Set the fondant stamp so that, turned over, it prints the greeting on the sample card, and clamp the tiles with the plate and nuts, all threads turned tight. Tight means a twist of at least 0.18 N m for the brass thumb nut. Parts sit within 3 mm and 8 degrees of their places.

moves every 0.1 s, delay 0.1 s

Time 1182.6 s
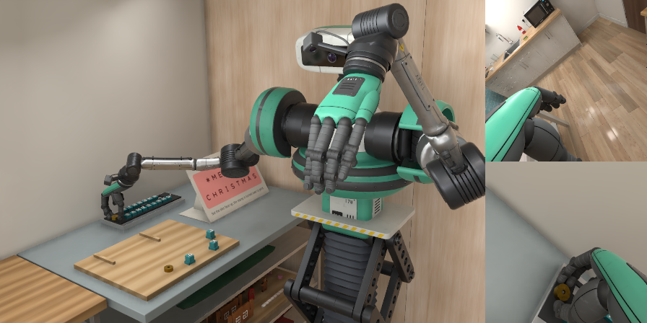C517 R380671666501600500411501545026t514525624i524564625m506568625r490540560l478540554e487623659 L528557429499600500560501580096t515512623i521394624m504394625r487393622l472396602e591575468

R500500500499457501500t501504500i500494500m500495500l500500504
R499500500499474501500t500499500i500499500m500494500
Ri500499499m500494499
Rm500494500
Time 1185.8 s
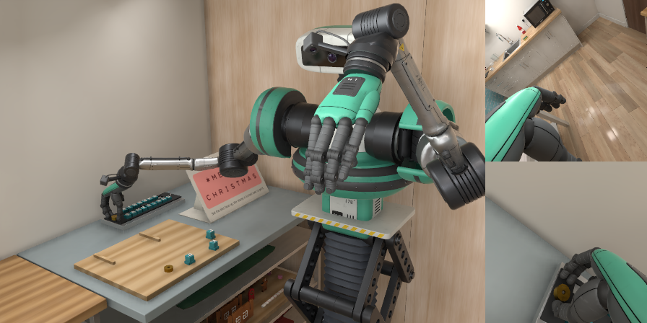C517 R380671666501600500415501553033t516525625i523574625m507572625r490540564l479539558e485623657 L528557429499600500560500580096t515512623i521394624m504394625r487393622l472396602e591575468

R500500500499450501500t501515496i500491499m499493498r500500497l501500497
R499499500500456502500t501515496i500492499m500493498r500500497
R498499500500473502500t500514496i500494499m500495499r500500497
Rt499513496m500496499r500500497l500500498
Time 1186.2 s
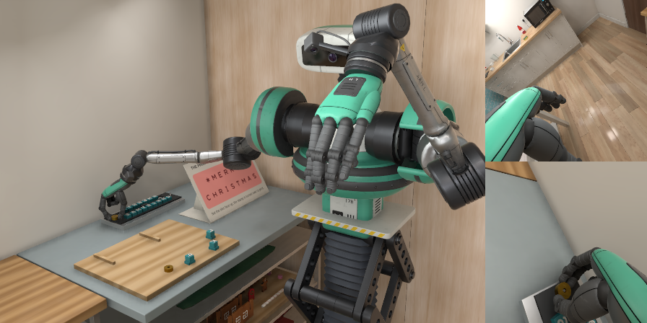C517 R381671665501600500400501493018t518532623i523565624m506565623r490540562l479539556e488618662 L528557429499600500560501580096t515512623i521394624m504394625r487393622l472396602e591575468

Ri500497499l500500498
R497499501499500501500t498513496r500501497l500501498
Rt497513496l500501498
R497499501500506501500i500498500r500501498l500501498
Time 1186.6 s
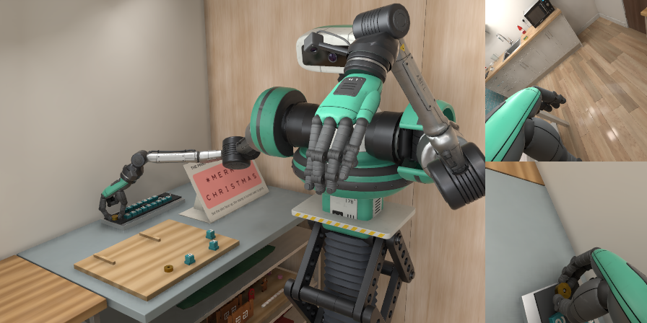C517 R381671665501600500400501490017t519532623i523564624m506564623r490540559l479540553e488618662 L528557429499600500560501580096t515512623i521394624m504394625r487393622l472396602e591575468

R497499501501523501500r500501498
R497500501501539500500l500501499
R497500501500547501500m500496499r500501499l500501499
R497500502500548501500r499501499
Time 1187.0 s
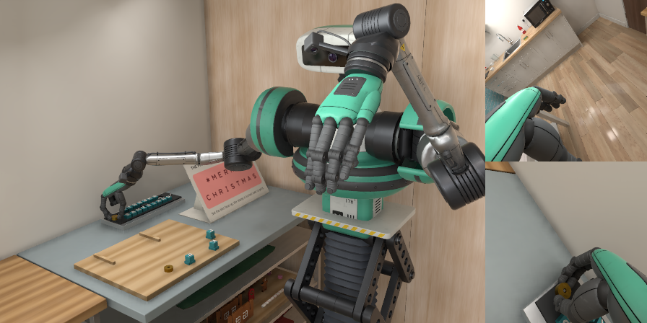C517 R381671665501600500403501526017t517532623i523563624m506565624r490541557l478541552e489619662 L529557429499600500560501580096t515512623i521394624m504394625r487393622l472396602e591575468

R497500502501549500500t500514496i499499500r499501499
R497500503501549499500e473502480
R498500503501549500500r500501500
R499501503501549500500
